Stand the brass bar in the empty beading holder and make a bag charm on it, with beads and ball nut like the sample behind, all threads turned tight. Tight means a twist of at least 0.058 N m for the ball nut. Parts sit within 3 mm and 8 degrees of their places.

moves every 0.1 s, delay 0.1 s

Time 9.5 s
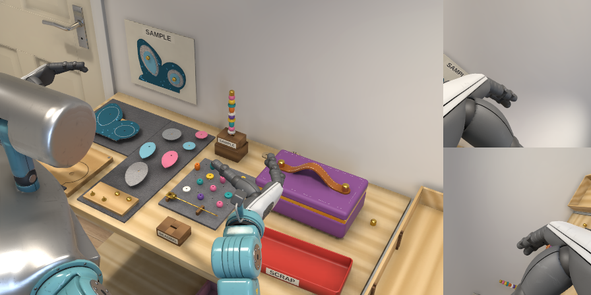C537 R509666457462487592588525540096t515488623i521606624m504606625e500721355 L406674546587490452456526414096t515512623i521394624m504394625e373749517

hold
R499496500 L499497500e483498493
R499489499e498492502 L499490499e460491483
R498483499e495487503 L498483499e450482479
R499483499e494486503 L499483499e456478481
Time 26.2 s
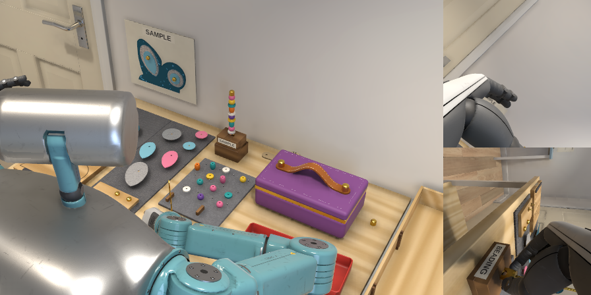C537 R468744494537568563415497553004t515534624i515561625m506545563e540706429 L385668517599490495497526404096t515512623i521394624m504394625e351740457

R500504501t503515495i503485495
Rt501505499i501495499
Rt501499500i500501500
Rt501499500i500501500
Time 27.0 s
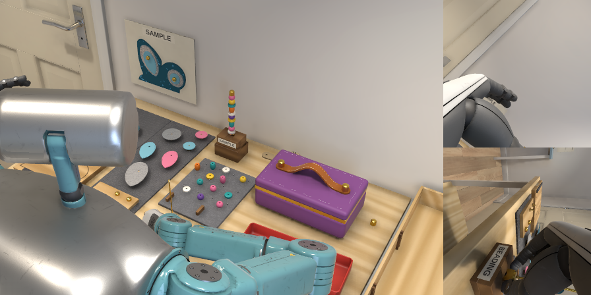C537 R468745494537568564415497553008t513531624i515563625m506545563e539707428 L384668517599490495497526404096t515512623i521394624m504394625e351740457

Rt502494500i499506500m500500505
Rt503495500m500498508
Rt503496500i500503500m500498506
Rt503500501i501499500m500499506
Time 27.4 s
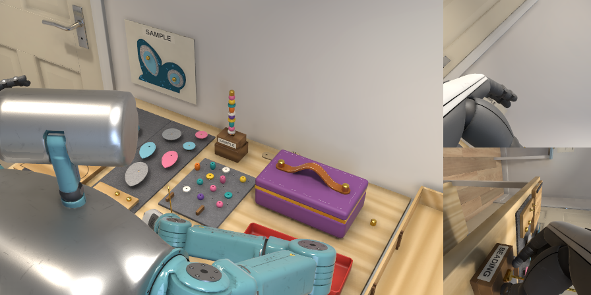C537 R468745494537568564415497553014t513527623i515570625m506544570e539707429 L384668517599490495497526404096t515512623i521394624m504394625e351740457

Rt503509499i502490498m500500501
Rt503516497i502483496m500500497
Rt504520494i503480494m500500497
Rt503515495i502487496m500500497
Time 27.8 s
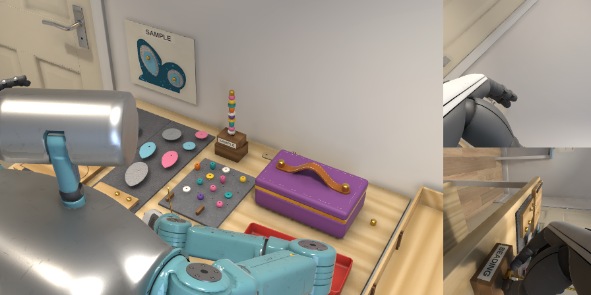C537 R468745494537568564415497553003t514534623i516560623m507543571e539707429 L385668517599490495497526404096t515512623i521394624m504394625e351740457

Rt502506499i500497500m500500497 Lm500501500
Rt501497501i499505502m500500497 Li498500500m500515500
Rm500500497 Li496500500m500547485
Rm500501498 Li495500500m501555465
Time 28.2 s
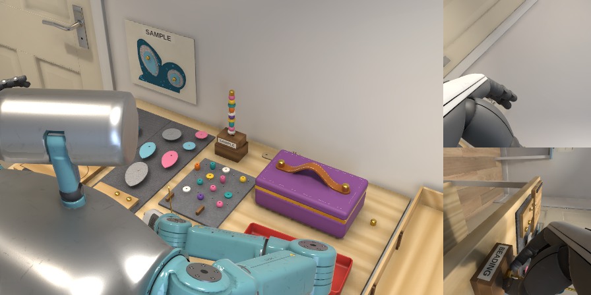C537 R468745494537568564415497553004t514533623i516561624m507543568e539707428 L385668517599490495497526404096t515512623i520394624m504403625e351740457

Rt502501500i499500500m500501499 Lm502543453
Li498500500m502519463
Rm500500502
Ri500499500
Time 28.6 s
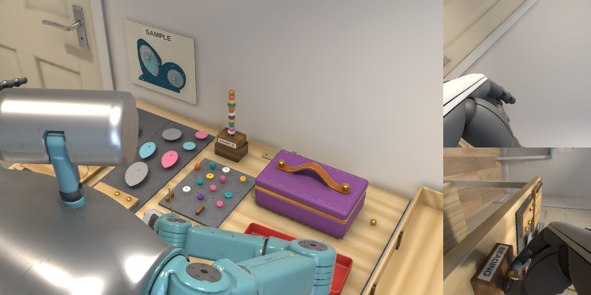C537 R468745494537568564415497553006t514533623i515562625m507544566e539707428 L384668517599490495497526404072t515512623i516396624m506455578e351740457

Lm500501498
R499500497497500502500i500501500 L504503501500500501500t500495501i499506501
R495497492491500505500t501500500m500500501e502490505 L510509503500501504500t500489501i499511501
R492491489487501508500m500500502 L518516505500501508500t500488501i500511501
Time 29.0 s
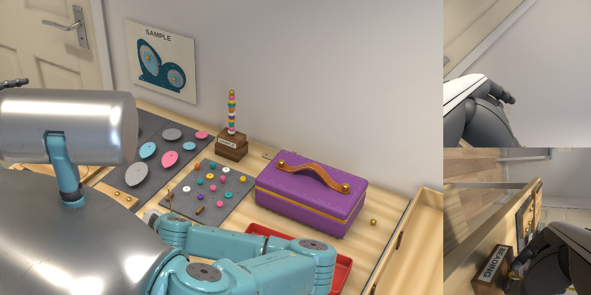C537 R467745493536571561415497553005t514533623i515563625m507544568e540707429 L386669517599491494497526404067t515510624i515398625m506457575e351740457

R490484490487502509500t501494501i500504501 L525523506500501511500t500489499i500512495
R490475497490505510500m499500502 L532528507500502513500t500490494i500513488
R489463508495510511500m499500502 L536531509500502515500t500488487i501514483
R491457514498514512500m500500502 L538533510500502516500t500488484i501511487
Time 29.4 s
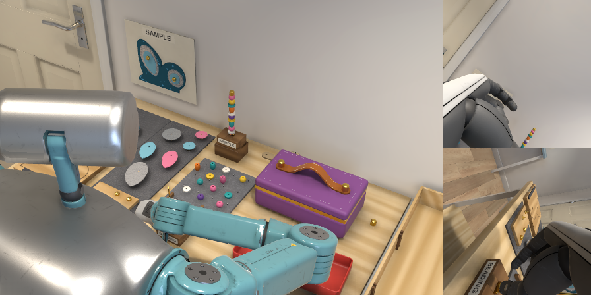C537 R463737490528584547419494558012t515528624i516566625m506544570e539702432 L397680520599508492490525404042t516494621i515417617m506457575e352741456

R497459514499515512500m500500502e492488514 L538534509501502516500t500490487i501510493
R506466510499515511500m500500502 L538533509501502516500t501488493i501510498
R513474505499515511500m500500502 L539533509500502516500t501490498i500505500
R519481501500515512500m500500502 L539533509500502516500t501495499i501505500e502498514
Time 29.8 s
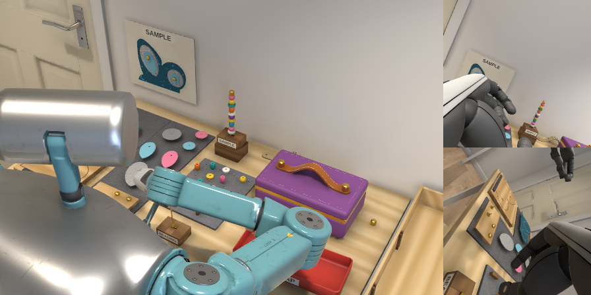C537 R463721495522589540435483574013t515527624i516567626m506544572e536697438 L414695524595530488481523404022t516480607i517430607m506457574e351740458

R524486497500516512500 L539533509500502516500e506499517
R527489495499515511500 L539533510501501516500
R529492494499515511500 L539533510501501516500i500501500
R530493493499515511500 L539533510500502516500t500498500
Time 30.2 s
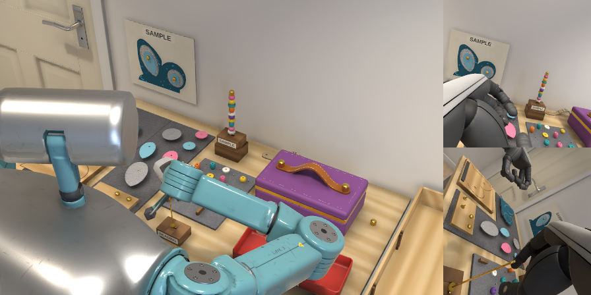C537 R473715493515593534457475587013t515527624i516567626m506544574e541698432 L430710527585551486473518405017t517477606i518433608m506457574e353740465

R531493493499515511500 L539533509500502516500t500497500
R531493493499516512500 L539534510500501516500t500499500
R530493493499516512500 L540534510500501515500t500498499i500504499m500500499
R530493493499515511500 L540533510501502515500t501499500i500501500m500499500
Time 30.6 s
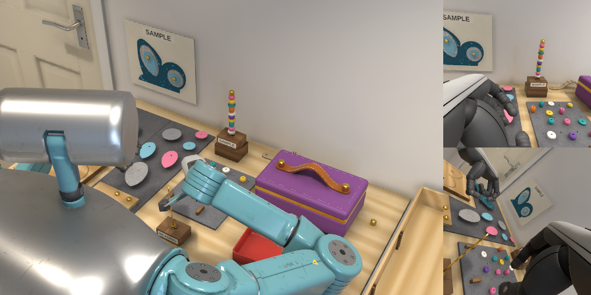C537 R486712490505595531484470594013t515527624i516567626m506544574e547700423 L447725531570569483467511406015t517475606i517433608m506457574e360739476

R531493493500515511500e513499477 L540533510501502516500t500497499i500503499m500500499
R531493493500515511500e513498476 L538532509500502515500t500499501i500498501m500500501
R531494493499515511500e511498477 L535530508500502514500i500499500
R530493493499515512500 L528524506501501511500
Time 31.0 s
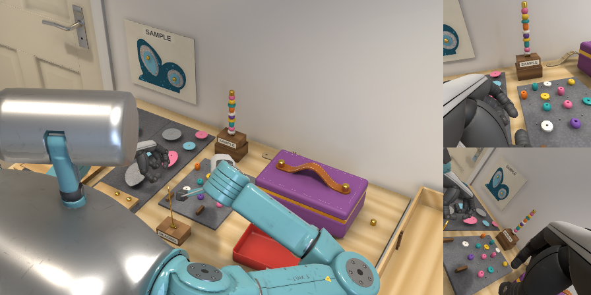C537 R498709487496595530510470595013t515527624i516567626m506544574e553701413 L463740535552583481462503407012t517472606i518434608m506457574e373738485

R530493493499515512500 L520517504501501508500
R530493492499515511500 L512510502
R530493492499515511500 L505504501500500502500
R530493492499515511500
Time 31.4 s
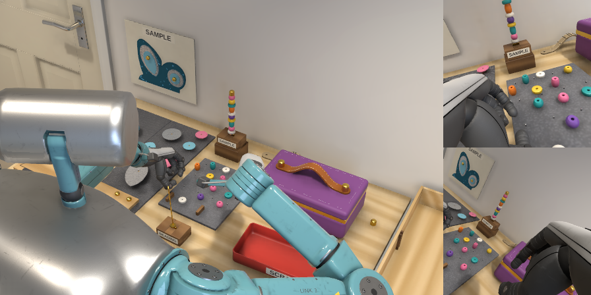C537 R511706484486594531536476590013t515527624i516567626m506544574e557700403 L470747536543588481461500408012t517473607i518434607m506457575e383737489

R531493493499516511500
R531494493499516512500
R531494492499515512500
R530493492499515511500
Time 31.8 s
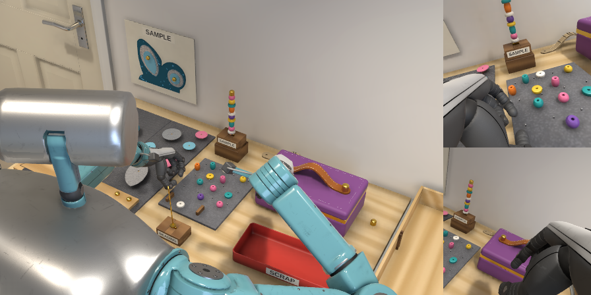C537 R524703481477591534559486580013t515527624i516567626m506544574e559698394 L470747537543588482461500408012t517473607i518434607m506457575e383737489

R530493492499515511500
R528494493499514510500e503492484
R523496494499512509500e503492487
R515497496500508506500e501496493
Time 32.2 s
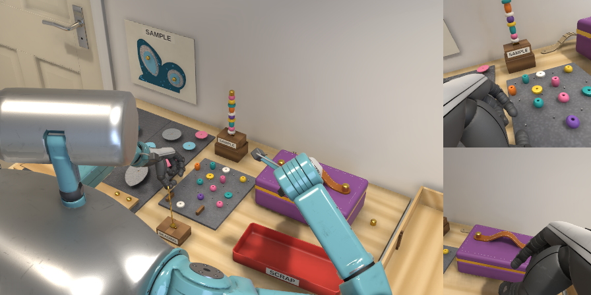C537 R536700477470588538576497565013t515527624i516567626m506544574e560696386 L470747537543588482461500408012t517473607i518434607m506457575e383737489

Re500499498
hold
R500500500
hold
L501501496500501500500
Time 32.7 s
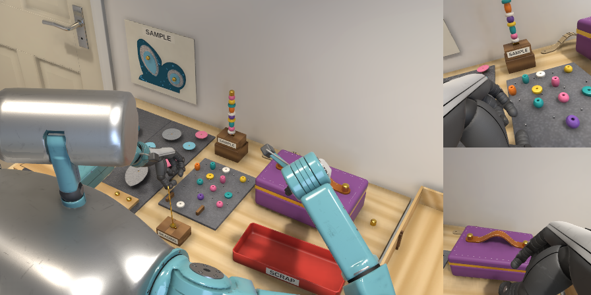C537 R538699477469587540579500562013t515527624i516567626m506544574e561695384 L470747536543588482461500408012t517473607i518434607m506457575e383737489

L502501489500503499500
L502502483500505499500
L502502480500506500500
L502503479500506500500
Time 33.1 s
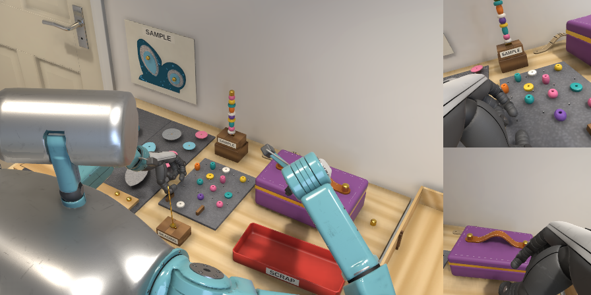C537 R538699477469587540579500562013t515527624i516567626m506544574e561695384 L470747531543588480456500410012t517473607i518434607m506457575e382738487

L503502478500507500500
L502503479500507500500
L502505482499506500500
L502508486499504500500
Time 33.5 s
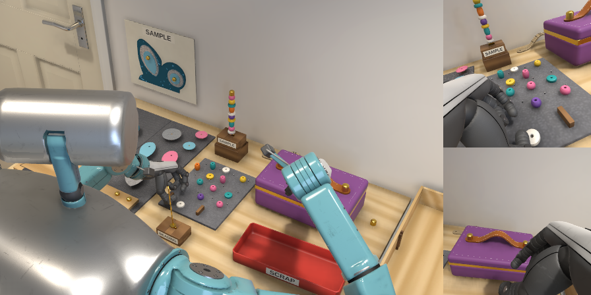C537 R538699477469587539579500562013t515527624i516567626m506544574e561695384 L471748522540588476448501415012t517473607i518434607m506457575e380739485

L501512493
L500512498
L500510500
L500507500
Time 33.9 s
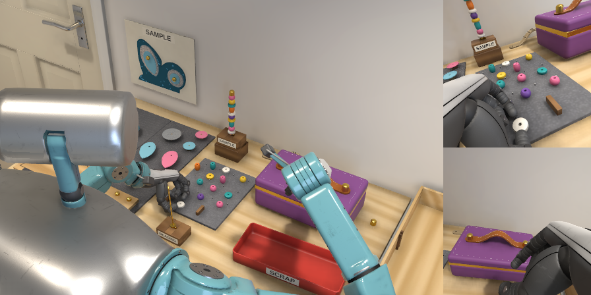C537 R538699477469587539579500562013t515527624i516567626m506544574e561695384 L472753519540588474446500416012t517473607i518434607m506457575e379741482

hold
hold
L500503500t500498500i500502500
Lt500495500i500505500
hold
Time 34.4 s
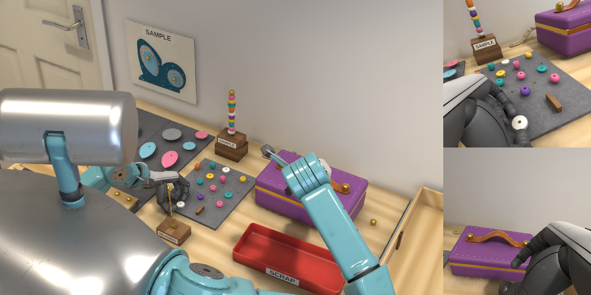C537 R538699477469587540579500562013t515527624i516567626m506544574e561695384 L472754519540588474446500416011t518472606i518434607m506457575e379741482

Li500504500
L500503500t499500500i500500501
Li500502499m500500499
Lt500499499i501503499m500500497
hold
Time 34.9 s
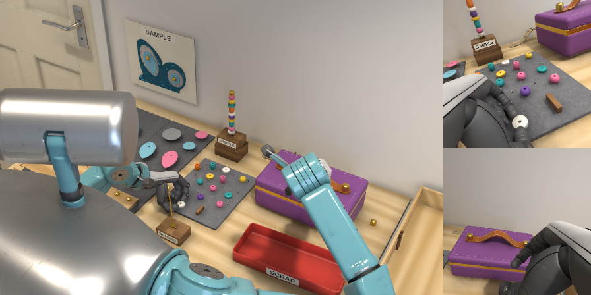C537 R538699477469587540579500562013t515527624i516567626m506544574e561695384 L472754519540588474446500416007t518469606i518437607m506457574e379741482

Lt500498499i501504499m500500497
Li500504499m500500497
hold
Lm500500497
L500499500
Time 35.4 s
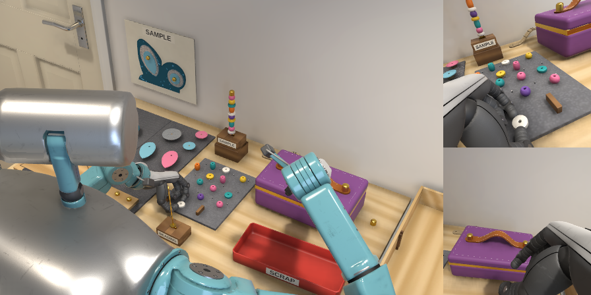C537 R538699477469587540579500562013t515527624i516567626m506544574e561695384 L472754519540588474446500416007t518469606i518437607m506457569e379741482

L500495500m500500497
L500486500
L500478499500501500500t500499500i501503499m500499498
L499472496500503500500m500499500
